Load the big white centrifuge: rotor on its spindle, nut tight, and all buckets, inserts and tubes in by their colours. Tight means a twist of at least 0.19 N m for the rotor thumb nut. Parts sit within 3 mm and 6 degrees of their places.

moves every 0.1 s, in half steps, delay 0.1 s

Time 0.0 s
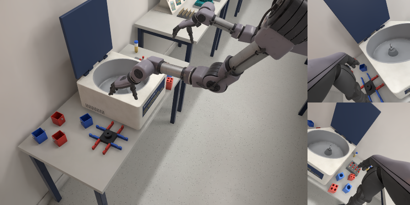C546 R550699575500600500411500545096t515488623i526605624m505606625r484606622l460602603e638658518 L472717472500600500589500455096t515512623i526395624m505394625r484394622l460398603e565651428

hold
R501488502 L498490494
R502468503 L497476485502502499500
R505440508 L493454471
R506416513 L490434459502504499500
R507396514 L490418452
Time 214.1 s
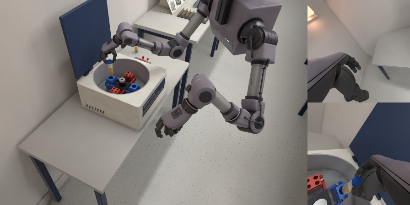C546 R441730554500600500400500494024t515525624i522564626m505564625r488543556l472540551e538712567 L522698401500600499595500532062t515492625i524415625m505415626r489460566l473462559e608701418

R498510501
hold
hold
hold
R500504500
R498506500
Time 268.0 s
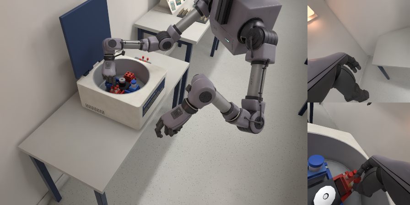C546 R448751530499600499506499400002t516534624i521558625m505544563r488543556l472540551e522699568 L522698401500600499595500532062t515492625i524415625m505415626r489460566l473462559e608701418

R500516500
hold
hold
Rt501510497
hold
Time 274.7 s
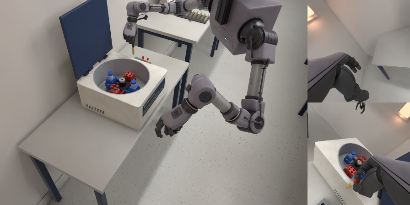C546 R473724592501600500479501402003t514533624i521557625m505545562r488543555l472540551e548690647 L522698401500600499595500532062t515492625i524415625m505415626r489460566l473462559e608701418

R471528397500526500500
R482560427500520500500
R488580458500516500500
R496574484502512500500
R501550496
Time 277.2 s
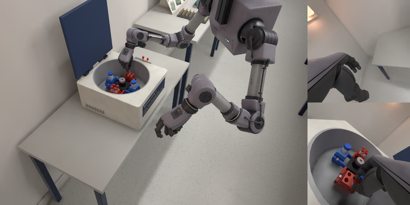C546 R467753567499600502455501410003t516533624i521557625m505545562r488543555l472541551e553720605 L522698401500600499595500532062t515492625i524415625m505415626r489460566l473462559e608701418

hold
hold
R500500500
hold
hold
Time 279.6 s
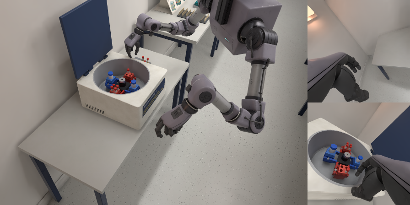C546 R475736586500600502420501440018t515523624i522569626m505544571r489541563l473538558e562712631 L522698401500600500595500532062t515492625i524415625m505415626r489460566l473462559e608701418

R535520573498550500500r500499502
R534526571500552500500
R530532568500552500500
R533542571498554500500
R536552577498558500500
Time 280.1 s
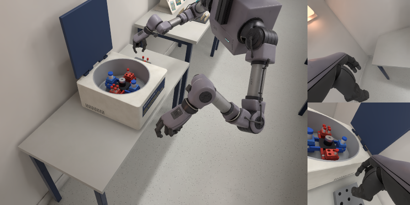C546 R485744608500600501401500490018t515523624i522569626m505543574r489540566l473538559e579691656 L522698401500600499595500532062t515492625i524415625m505415626r489460566l473462559e608701418

R536568577500562500500
R532578570500560500500
R526586552500552500500
R517586537500544500500
R509568515500526500500
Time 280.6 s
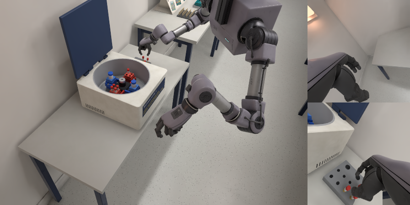C546 R493763624500600500407500536018t515523624i522569626m505543574r489540566l473538559e590699649 L522698401500600499595500532062t515492625i524415625m505415626r489460566l473462559e608701418

R501548502500512500500
R498524500
R500508500
hold
hold
hold
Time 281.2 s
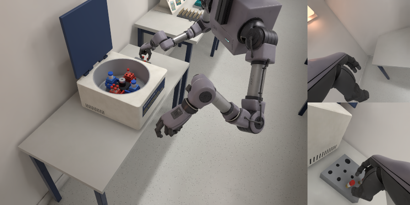C546 R494771626500600500411500545018t515523624i522569626m505543574r489540566l473538559e593708638 L522698401500600499595500532062t515492625i524415625m505415626r489460566l473462559e608701418

R498510500t500503500i500496500
R496518499t500504500i500495500
R498522500t500504500i500495500
R500524500t500504500i500495500
R500520500t500503500i500495500
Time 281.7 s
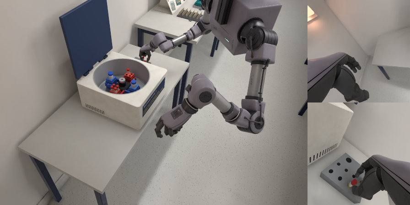C546 R493775626500600500411500545012t515527624i522565626m505543574r489540566l473538559e593710636 L522698401500600499595500532062t515492625i524415625m505415626r489460566l473462559e608701418

R500512500t500503500i500495500
R500506500t500503500i500495500
Rt500504500i500495500
Rt500504500i500494500
Rt500501500i500497499
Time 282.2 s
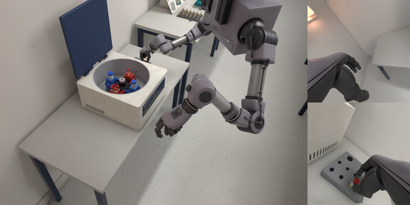C546 R493778626500600500410500545005t515531624i521558626m505543574r489540566l473538559e593712634 L522698401500600499595500532062t515492625i524415625m505415626r489460566l473462559e608701418

Rt501505498i500493497m500500499r500500499
Rt501510497i499490495m500500497r500500497l500500497
R500498500t501512497i499490496
R500482500t502512497i499490496m500500497r500500497
R500464500m500500497r500500497l500500498
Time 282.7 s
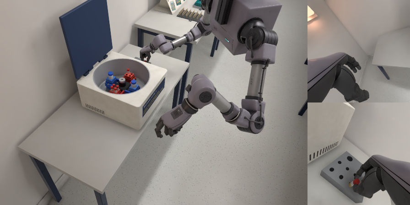C546 R493777625500600500411500545003t514532624i521556625m505543571r489540563l473538556e593712634 L522698401500600499595500532062t515492625i524415625m505415626r489460566l473462559e608701418

R498454500m500500497l500500498
R498450500m500500497r500500497l500500498
R499440498
R496426493m500500497r500501497l500501498
R490408481500498500500
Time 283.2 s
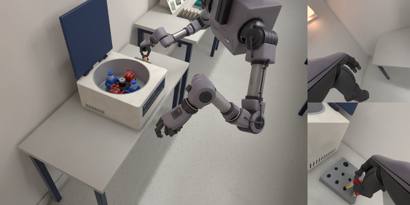C546 R493761625500600500411500545003t514532624i521556625m505543567r489540559l473538554e590702646 L522698401500600499595500532062t515492625i524415625m505415626r489460566l473462559e608701418

R484392465
R476392450500498500500t504511497m500501498r500501498l500501498
R469394436500496500500
R464406423
R460418413500496500500m500501499r500501499
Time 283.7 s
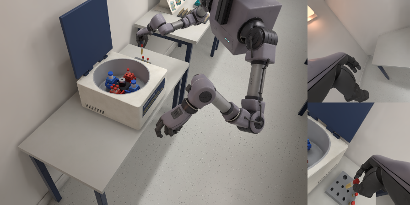C546 R486732610499600500409499542003t515532624i521556625m505544564r488542556l472540551e577707640 L522698401500600499595500532062t515492625i524415625m505415626r489460566l473462559e608701418

R457430402
R452442397500498498500
R448460388500496498500
R447480383
R452512391502496500500
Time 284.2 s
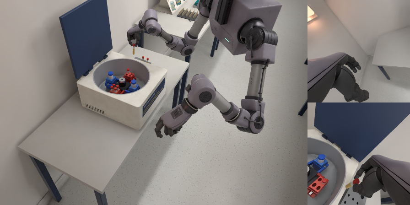C546 R473719582500600499408500540004t515532624i521556625m505545563r488543555l472540551e556723581 L522698401500600499595500532062t515492625i524415625m505415626r489460566l473462559e608701418

R454542397
R467574426500498500500
R480590456500498500500
R492580482
R497558495
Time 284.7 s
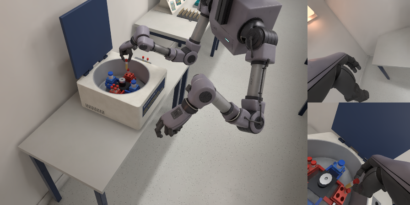C546 R465736564501600501407501537004t515532624i521556625m505545563r488543555l472540551e560721564 L522698401500600499595500532062t515492625i524415625m505415626r489460566l473462559e608701418

R500532500
R500512502500500502500
hold
hold
hold
R500502502500500498500
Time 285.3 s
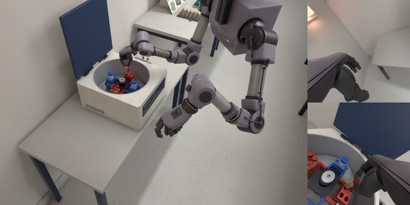C546 R465740564500600500407500537004t515532624i521556625m505545563r488543555l472540551e562722565 L522698401500600499595500532062t515492625i524415625m505415626r489460566l473462559e608701418

R498504501
R496506499503500497500
R496508499
R498510500
R500516502
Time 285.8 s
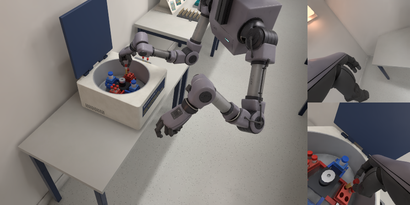C546 R464742564502600502407501537004t515532624i521556625m505545563r488543555l472540551e561722565 L522698401500600499595500532062t515492625i524415625m505415626r489460566l473462559e608701418

R500522500
R500526500
R500526500
R502528500
R502526500
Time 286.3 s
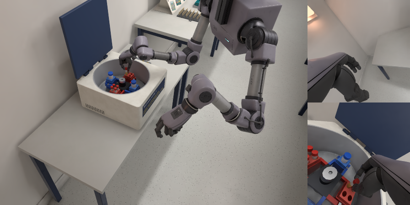C546 R464749564502600502407501537004t515532624i521556625m505545563r488543555l472540551e563723566 L522698401500600499595500532062t515492625i524415625m505415626r489460566l473462559e608701418

R502526499
R500522498
R500516500
hold
R500502500
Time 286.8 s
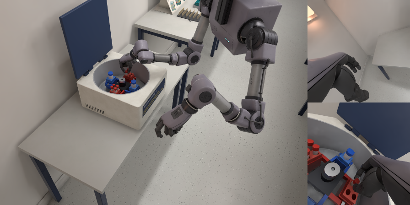C546 R464754564502600502407501537004t515532624i521556625m505545563r488543555l472540551e565723567 L522698401500600499595500532062t515492625i524415625m505415626r489460566l473462559e608701418

hold
hold
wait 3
Rt502506498i500495498
Rt499500500i500499500
R500502500500498498500t500499500i500501500
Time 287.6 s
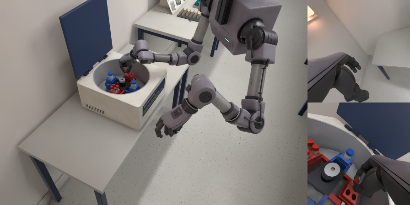C546 R464754564502600502407501537004t515532624i521557625m505545563r488543555l472540551e564723567 L522698401500600499595500532062t515492625i524415625m505415626r489460566l473462559e608701418

R500498500t500499500
R500480500500500500500t501499500i500501500
R503460503500502502500t501499500i500501500
R510438519500508500500t501495500i501505500m500500501r500500501
R518426542500512500500t500492500i501510500m500499505r500498505l500499504
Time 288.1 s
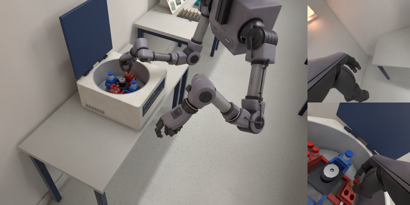C546 R465750564502600502407501537007t515530624i521559626m505545563r488543555l472540551e564723567 L522698401500600499595500532062t515492625i524415625m505415626r489460566l473462559e608701418

R533446572500518500500i501510500m500498507r500499505l501498505
R549476597500522500500t500497500m500498508r500499505l501498507
R557502610500524500500m500500506r500499506
R556518613500526500500m500500504l500500503
R553528609500526500500r500499504
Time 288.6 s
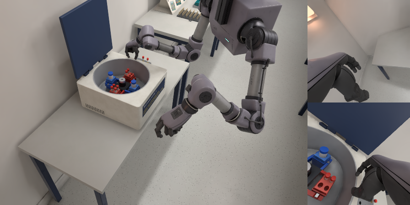C546 R476739588501600501416501555018t515523624i522569626m505543572r489540563l473537558e570726590 L522698401500600499595500532062t515492625i524415625m505415626r489460566l473462559e608701418

R551536608500526500500l500500501
R551546606500528500500m500500501
R550550604500526500500
R547556597500524500500
R545564592500524502500
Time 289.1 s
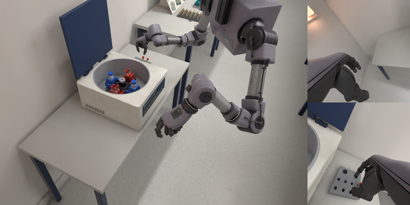C546 R489750614501600500431501572018t515523624i522570626m505543574r489540566l473537559e582720621 L522698401500600500595500532062t515492625i524415625m505415626r489460566l473462559e608701418

R539570580500520502500
R533572566500516500500
R520562536500510500500
R507546512500506500500
R500526500
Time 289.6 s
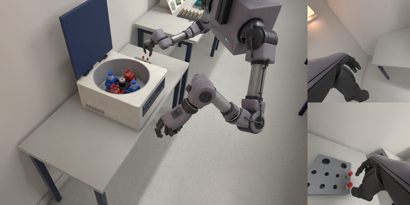C546 R499769634501600499444501583018t515523624i522570626m505543574r489540566l473537559e591711636 L522698401500600499595500532062t515492625i524415625m505415626r489460566l473462559e608701418

hold
hold
R500500500
hold
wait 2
R500508500501500502500t500503500i500497500
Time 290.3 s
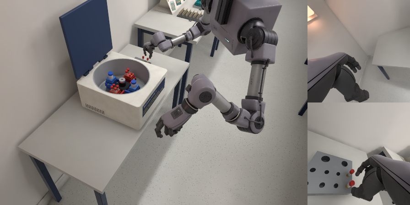C546 R499771634501600500445501583018t515523624i522570626m505543574r489540566l473537559e591711635 L522698401500600499595500532062t515492625i524415625m505415626r489460566l473462559e608701418

R499518498t500505500i500495500
R499524498
R498526500t500504500i500495500
R500520502t500504500i500495500
R502512500i500495500
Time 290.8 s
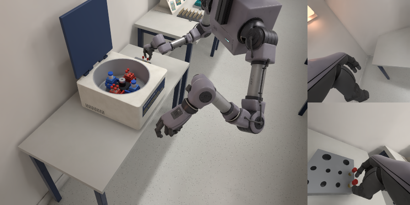C546 R498777634500600500445500583010t515528624i522564626m505543574r489540566l473537559e592714630 L522698401500600499595500532062t515492625i524415625m505415626r489460566l473462559e608701418

Rt500504500i500495500
R500502500t500504500i500495500
Rt500504500i500495500
Rt500502499i500497499
Rt501506498i500493497m500500498r500500499l500500499
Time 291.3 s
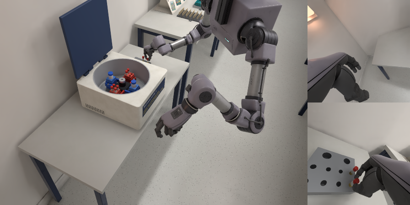C546 R498778634500600500445500583004t515532625i521558626m505543574r489540566l473537559e592714630 L522698401500600499595500532062t515492625i524415625m505415626r489460566l473462559e608701418

Rt501510497i499490496m500500497r500500497l500500497
R500496500t501511497i499490496m500500497
R500482500t502512497i499489496m500500497r500500497
R500466500m500500497r500500497l500500498
R500456500m500500497l500500498
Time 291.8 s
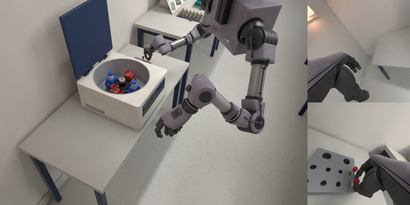C546 R498776634500600500445500583002t514533624i521557625m505543571r489540563l473537556e592714631 L522698401500600499595500532062t515492625i524415625m505415626r489460566l473462559e608701418

R500450500m500500497r500500497l500500498
R498438493500492500500m500500497r500501497l500501498
R492426483500482500500
R484412465500470500500m500500497r500501498l500501498
R476402442500462500500
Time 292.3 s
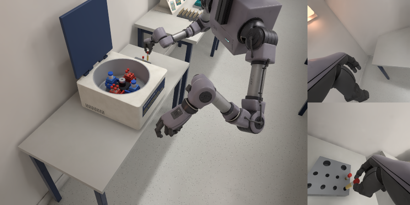C546 R497758631499600500437499578002t514533624i521557625m505543566r488541558l473538553e589704644 L522698401500600499595500532062t515492625i524415625m505415626r489460566l473462559e608701418

R470404424498456500500m500501497r500501498l500501498
R465410412499450498500
R463420410500448498500
R461428401500446500500
R458438396500446500500
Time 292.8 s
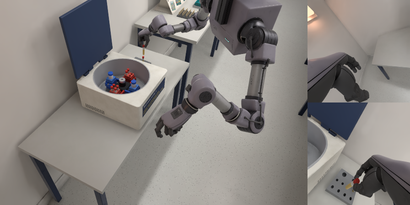C546 R490735612500600500412500547003t514533624i521557625m505544563r488542556l472539551e581708640 L522698401500600499595500532062t515492625i524415625m505415626r489460566l473462559e608701418

R456444392500446500500
R455454387500446500500
R453468385500446500500
R455496387500450500500
R457522388500450500500
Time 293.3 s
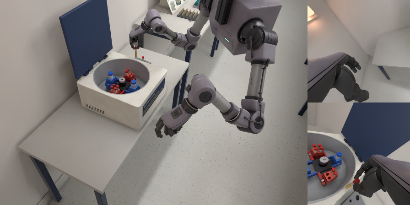C546 R478722582500600500400500498003t514533624i521557625m505544563r488542556l472539551e563723601 L522698401500600499595500532062t515492625i524415625m505415626r489460566l473462559e608701418

R467556413500456502500
R479580447500466502500
R492578475500478500500t504511497m500501500r500501500l500501500
R500556494500488500500
R500532500
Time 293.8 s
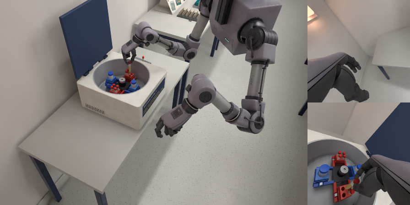C546 R470736561500600500407500463003t514533624i521557625m505545563r488542556l472540551e562725582 L522698401500600499595500532062t515492625i524415625m505415626r489460566l473462559e608701418

hold
hold
R501500502
hold
hold
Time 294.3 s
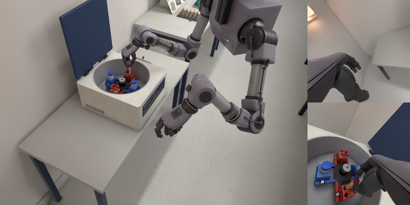C546 R470740561500600500408500461003t515533624i521558625m505545563r488543556l472540551e563725583 L522698401500600499595500532062t515492625i524415625m505415626r489460566l473462559e608701418

hold
R500504500
R500506500
R500508500
R500508500500500502500
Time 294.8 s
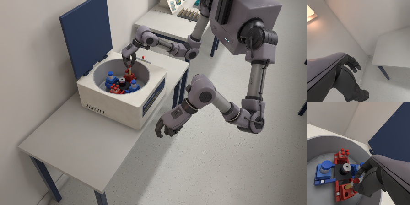C546 R470741561500600500408500461003t515533624i521558625m505545563r488543556l472540551e564725583 L522698401500600499595500532062t515492625i524415625m505415626r489460566l473462559e608701418

R500512500
R500516500
R500520500
R500526500
R502528499
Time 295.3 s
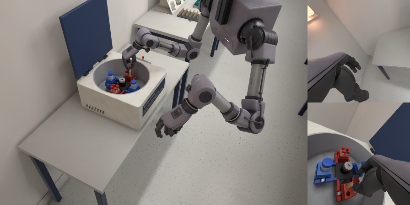C546 R470746561499600500408499461003t515533624i521558625m505545563r488543556l472540551e566726584 L522698401500600499595500532062t515492625i524415625m505415626r489460566l473462559e608701418

R502528499
R500528498
R500524500
R500520500
R500516500
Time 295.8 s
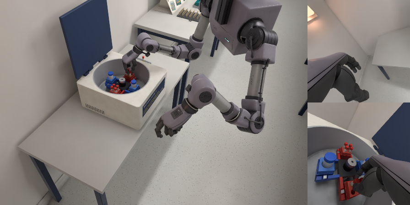C546 R470752561499600500408499461003t515533624i521558625m505545563r488543556l472540551e568726584 L522698401500600499595500532062t515492625i524415625m505415626r489460566l473462559e608701418

hold
hold
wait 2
Rt501506498i500494498
R502504500500498500500t500501500i500499500
Rt500499500i500501500
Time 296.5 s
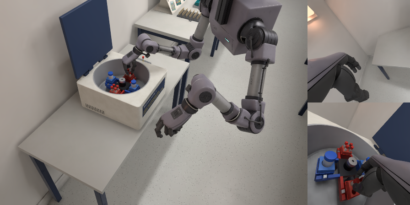C546 R470753561499600500408499461003t515533624i521558625m505545563r488543556l472540551e569726584 L522698401500600499595500532062t515492625i524415625m505415626r489460566l473462559e608701418

R502498500
R500480500t500499500i500501500
R500458502500498500500t500499500i500501500
R503434519500484500500t500495500i500505500m500500501
R510422542500468498500t500492500i501509500m500499505r500498504l500499504
